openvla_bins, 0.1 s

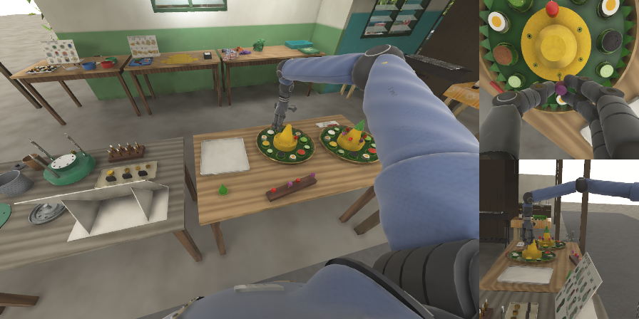R 260 -220 1086, 1 70 71, -53 61 -59, 10, tips 0 -17 176, 15 17 178, -15 14 177. Base. Camera 1549, 0 -69 -72

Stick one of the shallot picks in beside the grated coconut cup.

128 129 129 128 128 128 0 128 128 128 128 128 128 128 128 128 128 128 128
